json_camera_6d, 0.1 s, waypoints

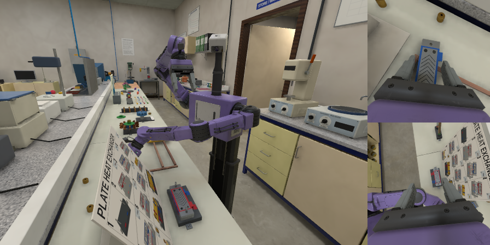R 4 -142 683, 18 95 -26, -95 9 -31, 67. L -338 239 916, -55 82 -13, -59 -27 76, 67. Base. Camera 1505, 2 -94 -33
{"right": {"position": [0.004, -0.142, 0.683], "rotation": [0.274, -0.303, -0.913, -0.945, 0.090, -0.313], "gripper": 0.067}, "left": {"position": [-0.338, 0.239, 0.916], "rotation": [-0.589, -0.496, -0.638, -0.592, -0.272, 0.758], "gripper": 0.067}, "base": [0.000, 0.000, 0.000]}

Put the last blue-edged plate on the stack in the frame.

{"right": {"position": [0.004, -0.142, 0.683], "rotation": [0.280, -0.302, -0.911, -0.942, 0.094, -0.321], "gripper": 0.067}, "left": {"position": [-0.338, 0.243, 0.917], "rotation": [-0.591, -0.498, -0.634, -0.587, -0.273, 0.762], "gripper": 0.027}, "base": [0.001, 0.000, -0.001]}
